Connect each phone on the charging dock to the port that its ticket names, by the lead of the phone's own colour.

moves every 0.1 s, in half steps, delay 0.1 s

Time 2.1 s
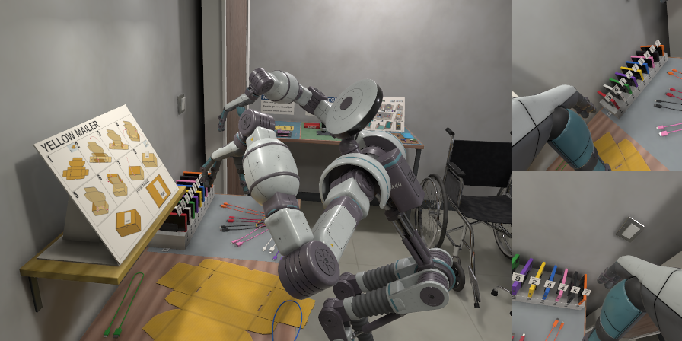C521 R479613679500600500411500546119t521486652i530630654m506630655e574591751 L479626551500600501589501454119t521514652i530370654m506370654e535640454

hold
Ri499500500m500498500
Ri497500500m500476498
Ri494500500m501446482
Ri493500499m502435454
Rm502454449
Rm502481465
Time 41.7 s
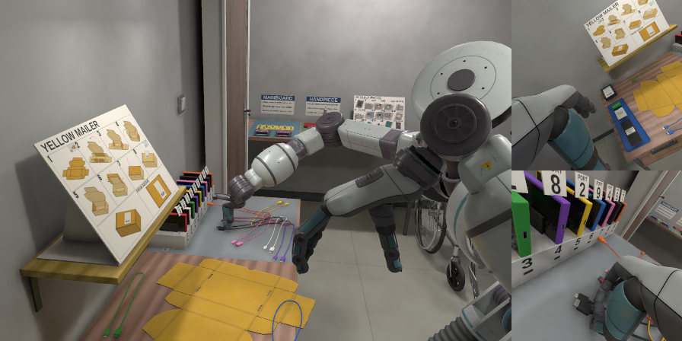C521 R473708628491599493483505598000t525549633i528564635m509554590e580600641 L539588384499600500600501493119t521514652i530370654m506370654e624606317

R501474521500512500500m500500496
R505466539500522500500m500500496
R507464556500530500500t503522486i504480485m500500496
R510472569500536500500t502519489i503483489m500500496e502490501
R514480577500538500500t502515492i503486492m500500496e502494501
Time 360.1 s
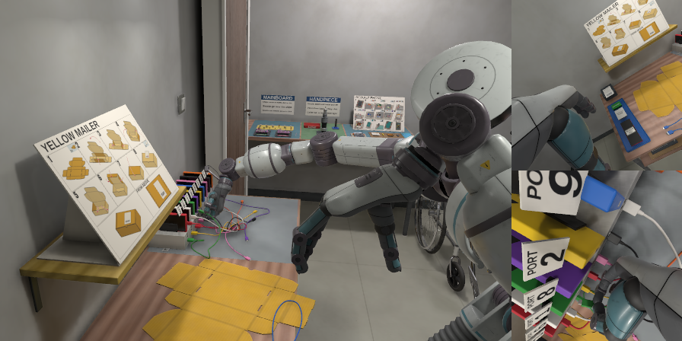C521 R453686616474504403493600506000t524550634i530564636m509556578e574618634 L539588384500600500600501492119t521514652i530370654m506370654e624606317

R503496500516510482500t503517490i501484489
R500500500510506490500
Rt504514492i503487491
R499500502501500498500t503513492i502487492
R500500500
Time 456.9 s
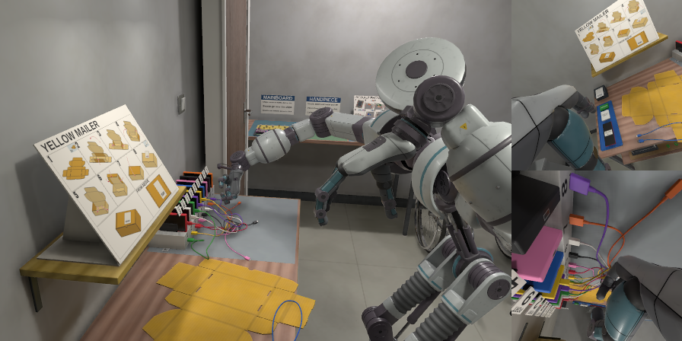C521 R469673647466476409523592468006t524539633i526577636m509554593e583609710 L552588427499600500600501510119t521514652i530370654m506370654e648606376

R593468446527474501500
R591470442526474503500
R582476434525476504500
R571484426525476504500
R552494411525474507500e493486499
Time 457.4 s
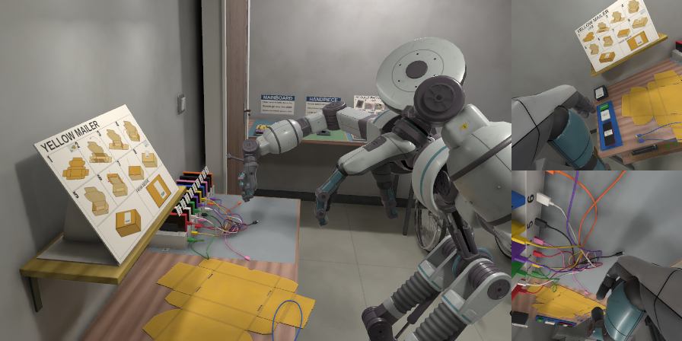C521 R492666632486498401525597494006t524539633i526577636m509554593e598602716 L553588427499600500600501510119t521514652i530370654m506370654e648606376

R538502400524474508500e469488491
R528506393524476508500e457492487
R528508393524478508500e450494483
R528508393524476511500e439492478
R528508393524476511500e433492473
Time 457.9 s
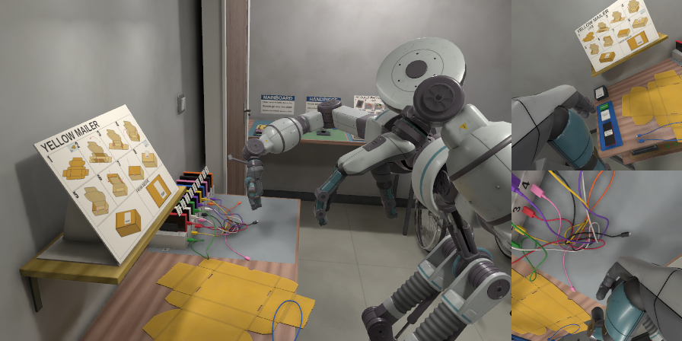C521 R502668606506519402516597520006t524539633i526577636m509554593e591600713 L552588427500600500600500510119t521514652i530370654m506370654e648606376

R527506391523478510500e422490464
R527508391524478508500e414486458
R527510394525478510500e409484451
R525506393524478511500e406480444
R527508391521478512500e401476432
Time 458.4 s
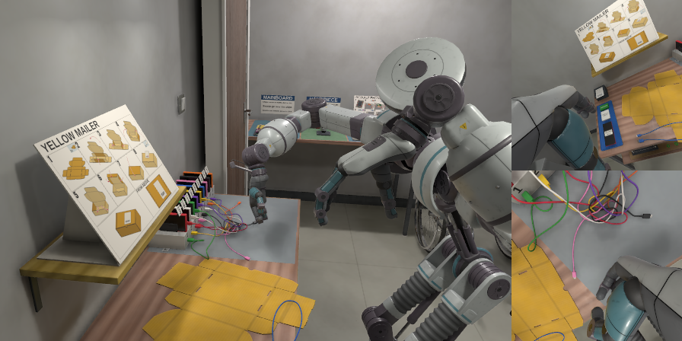C521 R510671578523541412500591542006t524539633i526577636m509554593e570596704 L552588427500600500600500510119t521514652i530370654m506370654e648606376

R525510390521478512500e396476421
R521512392522478514500e397474411
R518514392519478518500e401480402
R517514391516478518500e406480396
R517516391515478520500e411482390
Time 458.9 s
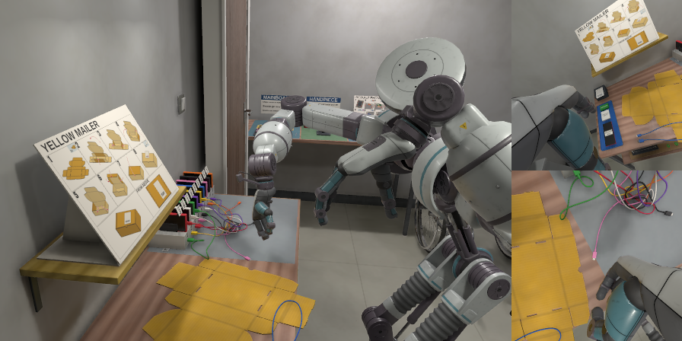C521 R517675551533559427479580556006t524539633i526577636m509554593e544591682 L552587427499600500600500510119t521514652i530370654m506370654e648606376

R517518391516480522500e415482378
R515516390516480522500e421480370
R515518390515478520500e429482363
R515518390515478520500e438484358
R513516389514478521500e448484355
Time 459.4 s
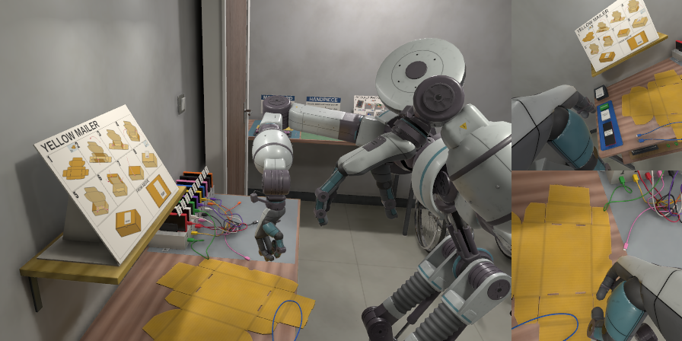C521 R521680523534575443454566559006t524539633i526577636m509554593e523586650 L552587427500600500600500510119t521514652i530370654m506370654e648606376

R517518391516478522500e458486353
R517518391516480522500e468488346
R515514390514480521500e480484347
R515520393514478521500
R513518393513478523500
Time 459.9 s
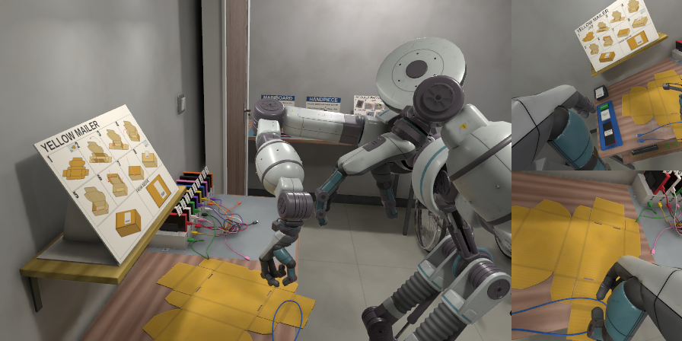C521 R525685495528587460432548555006t524539633i526577636m509554593e513582610 L552588427500600500600500510119t521514652i530370654m506370654e648606376

R511522402513478523500
R507522409510478523500
R503526418507478526500e512530400
R499528423505478526500e509562423
R499532426505478526500e507586442
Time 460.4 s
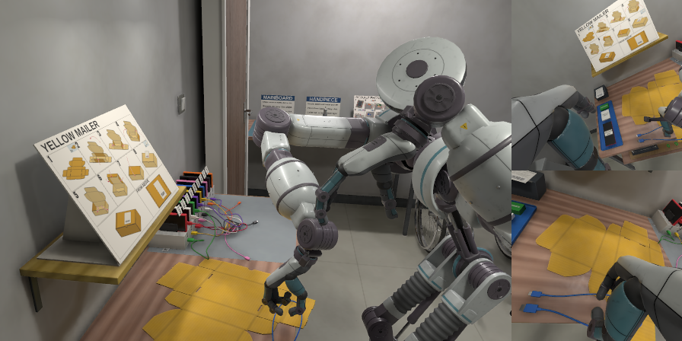C521 R526692471516595474414526543006t524539633i526577636m509554593e515584577 L553588427500600500600500510119t521514652i530370654m506370654e648606376

R497528426503478525500e512590446
R497530429504480524500e516590447
R498528435504480524500e519582454
R500524452502484520500e515564468
R498516470500490513500e511544483
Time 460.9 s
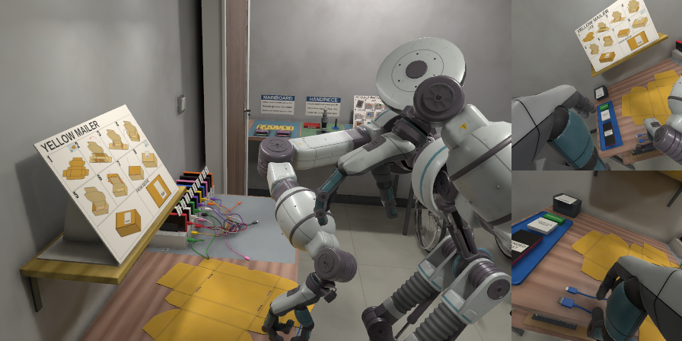C521 R526699453500598480403506526006t524539633i526577636m509554593e519606562 L552588427499600500600501510119t521514652i530370654m506370654e648606376

R496508489e504532498
R497504498e501528508
hold
hold
hold
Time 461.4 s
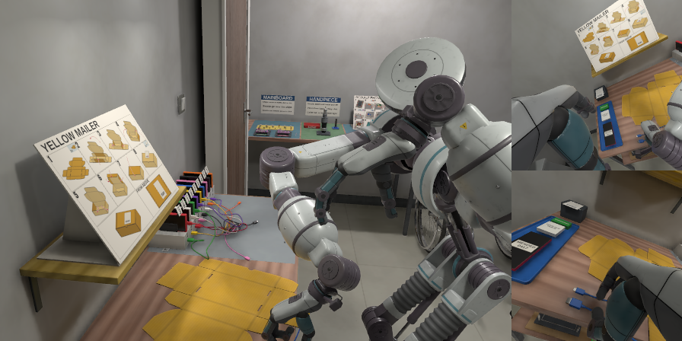C521 R525700450497598479403502523006t524539633i526577636m509554593e520614560 L552588427499600500600501510119t521514652i530370654m506370654e648606376

hold
R498504496500504500500e503516500
R497508490500508500500e509534492
R494516482499512502500e515554484
R491522475500516503500e522564479
R493526479502512501500e522560482
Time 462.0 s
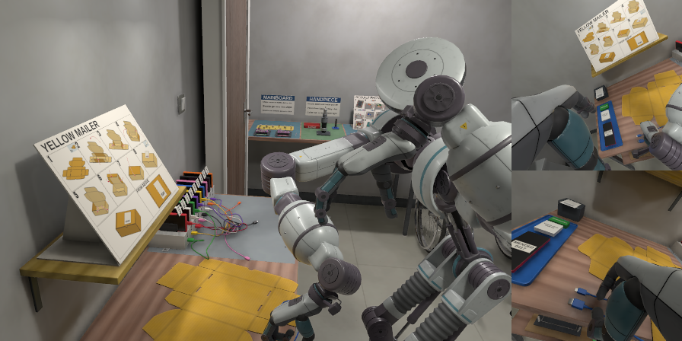C521 R524702448496598479404502528006t524539633i526577636m509554593e522620559 L552588427499600500600501510119t521514652i530370654m506370654e648606376

R495522486e516546492
R498520496499502502500e512536501
R501518498e509534505
R498512499e508530506
Re506526505
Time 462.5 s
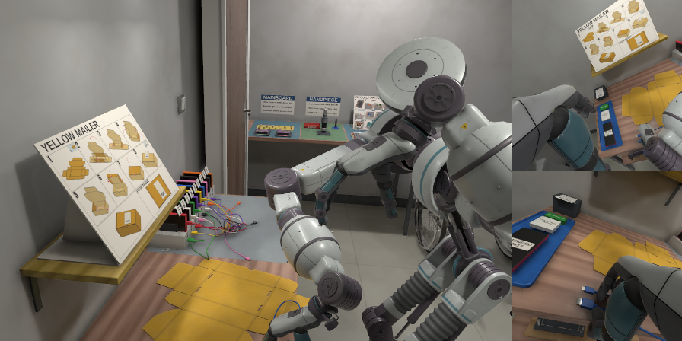C521 R523707445494598480406501533006t524539633i526577636m509554593e526632556 L552587427499600500600501510119t521514652i530370654m506370654e648606376

R500504500
hold
hold
R500508500t500502500i501497500e503514502
R500512500t500504500i501495500e508524503
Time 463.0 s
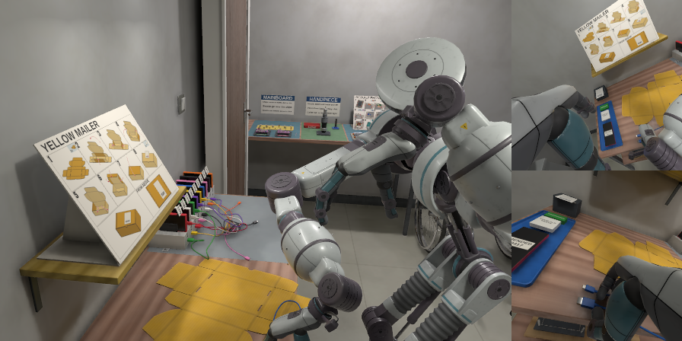C521 R523708445494598480406501534006t524540633i526577635m509554593e527635557 L552587427499600500600501510119t521514652i530370654m506370654e648606376

Re508520503
Ri500495500
Rt499502501
Rt499502501i500496501
Rt500503501i501496501
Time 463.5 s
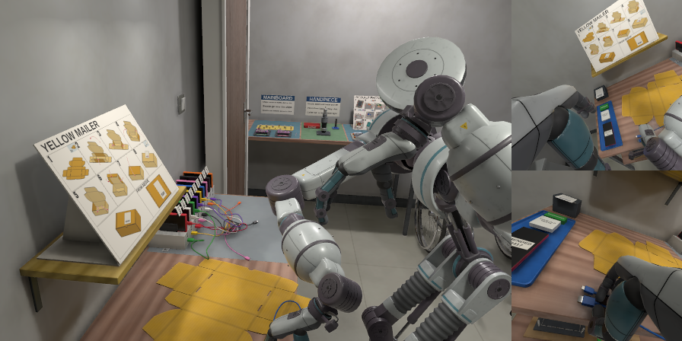C521 R523708445494598480406501534000t524543632i527572635m509554593e528638558 L553587427499600500600501510119t521514652i530370654m506370654e648606376

Ri501495500
Rt500499500i501495500
R498510499i500498500
R500498500t501508497i501492496m500500498e502514504
R500486500t502518491i503485490m500499496e502512504
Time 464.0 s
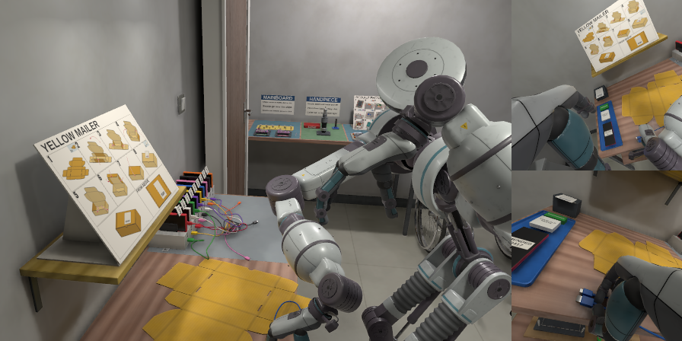C521 R523708445494598480406501534000t524545632i528567635m509554593e528638558 L553587427499600500600501510119t521514652i530370654m506370654e648606376

R500474500t504524486i505479485
R500468500t503522488i504481487m500500496
R502482501t502518491i503484490m500500496
Rt502514493i503486492m500500496
R498500499t501511495i502489494m500500496
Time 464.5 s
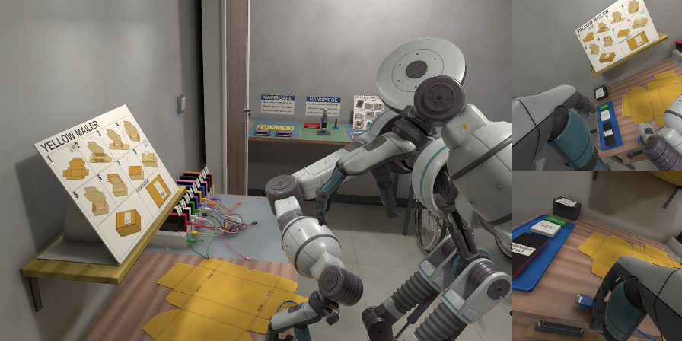C521 R523703445494598480406501533000t525549632i528565635m509554588e527638558 L552587427499600500600501510119t521514652i530370654m506370654e648606376

Rm500500496
Rm500500496
Ri502488493m500500496
R500496503m500501497
R499490507500502500500
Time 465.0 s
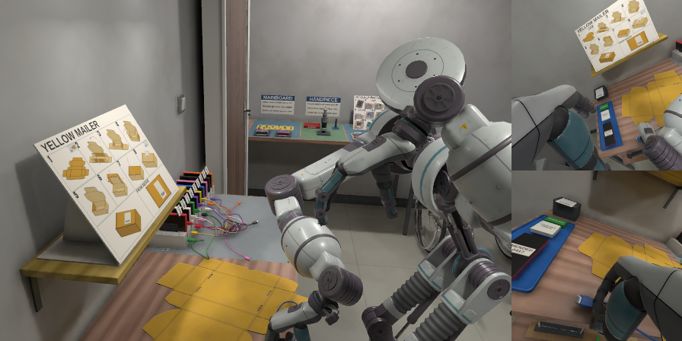C521 R523703445494598480406501533000t525549633i529565636m509554581e527638558 L552588427499600500600501510119t521514652i530370654m506370654e648606376

R494476521500506500500t499512493m500502499
R489458537500512500500m500501499
R484440553498516499500
R484430563500518497500t500515492i499487491e478480544
R483426570501518498500t500517490i499484489e473460547
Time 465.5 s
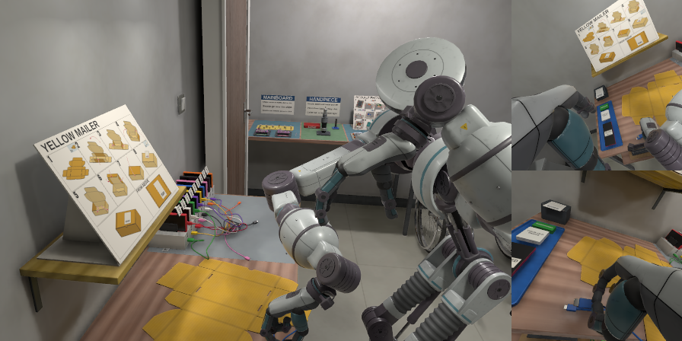C521 R521695452493598479409502540000t527549634i532564636m509556578e524635564 L552588427499600500600501510119t521514652i530370654m506370654e648606376

R485432575501520498500t501520488i501482487e469438547
R490440581500520500500t503522486i504479484e465420554
R495452590501520498500t504524484i505477482e468418557
R498460597501520498500t504525483i505476481e472402559
R498466600501520498500e476388560
